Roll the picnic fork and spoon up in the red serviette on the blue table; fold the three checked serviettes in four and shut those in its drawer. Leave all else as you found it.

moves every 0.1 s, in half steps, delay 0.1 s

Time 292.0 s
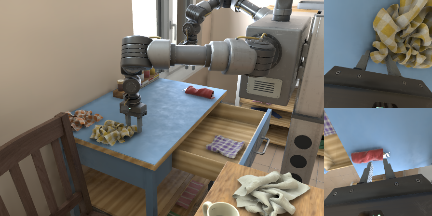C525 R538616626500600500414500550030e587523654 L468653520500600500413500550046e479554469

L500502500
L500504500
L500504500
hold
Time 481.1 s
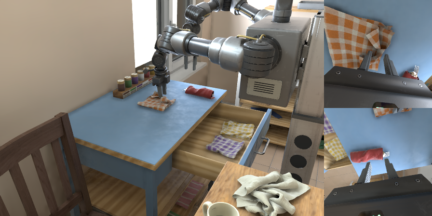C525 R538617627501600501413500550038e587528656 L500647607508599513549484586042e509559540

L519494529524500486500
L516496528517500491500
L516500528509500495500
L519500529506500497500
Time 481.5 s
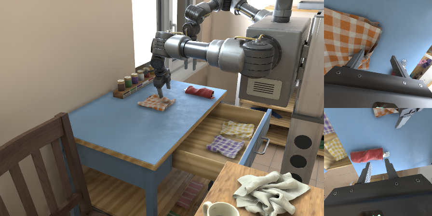C525 R538617626501600501413500550038e587528656 L504646613517594529547466581076e503562534

L516494528504500497494
L509466517498500500500
L503442506494500503500
L502454500
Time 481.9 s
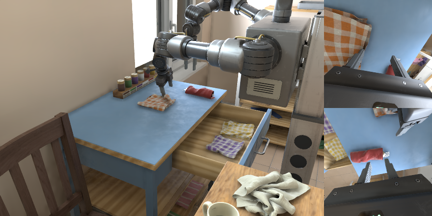C525 R538617627501600501413500550038e587528656 L507645618519593532546463581076e506562538

hold
L500500500
hold
hold
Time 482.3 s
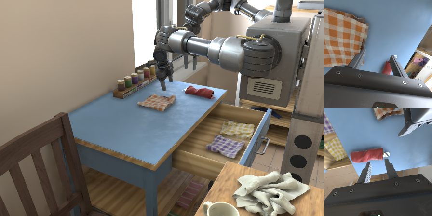C525 R538617626501600501413500550038e587528656 L507638619517594530547466581070e507557539

hold
hold
hold
L481498469493500505480e484480486
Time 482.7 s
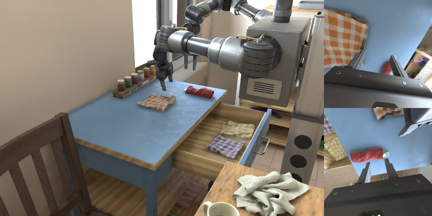C525 R538617626501600501413500550038e587528656 L507638619517594530547466581070e507557539

L464496435487500508500
L456494422485500510500
L455498420483500511479
L453504418483500509500
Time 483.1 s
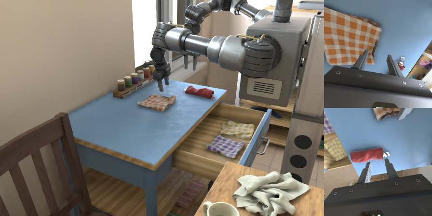C525 R538617627501600501413500550038e587528656 L502637610514596524548472583054e502553533

L453508416485500506500
L452510414485500508500
L455512418485500508500
L466522434487500506500
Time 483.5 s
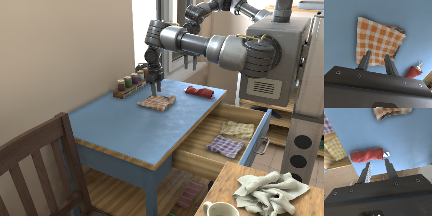C525 R538617627501600501413500550038e587528656 L491639590506599512550487586040e496550524

L480530461491500505500
L491522483494500503500
L497508494
hold
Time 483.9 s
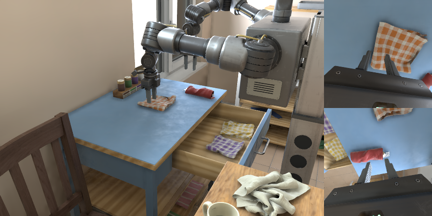C525 R538617627501600501413500550038e587528656 L485644580502600505550495586040e494551521

hold
hold
L500516502
L498534502
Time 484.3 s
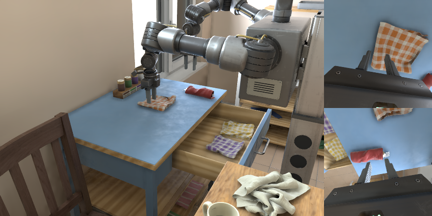C525 R538617626501600501413500550038e587528656 L485644580502600504550495587040e494551521

L498542502
L498538502498500502500
L498522500
hold
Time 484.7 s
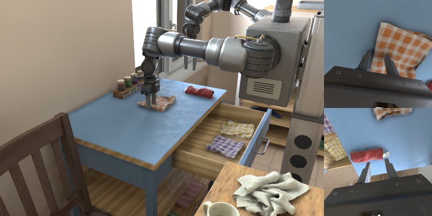C525 R538617626501600501413500550038e587528656 L485652581502600504550496587040e494557523

hold
hold
hold
hold
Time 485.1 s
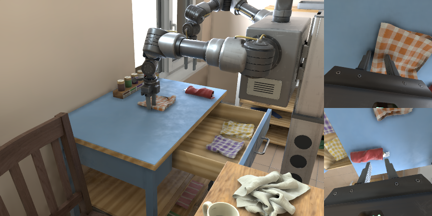C525 R538617626501600501413500550038e587528656 L485652581502600504550496587040e495557523

L500502502
L500504500
L500504500
L500504500
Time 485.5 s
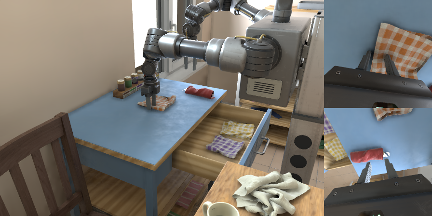C525 R538617627501600501413500550038e587528656 L485653581502600504550496587040e495558523

L500504500
L500504500500500500495
L502506502
L502504502500500500489
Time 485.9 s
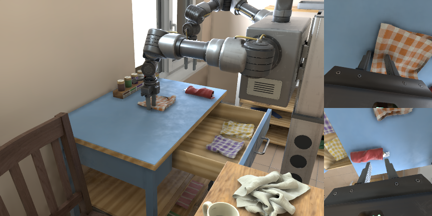C525 R538617626501600501413500550038e587528656 L485653581502600504550496587040e495558524

L502504502
L500506500500500500494
L500506502
L500504500498500500494
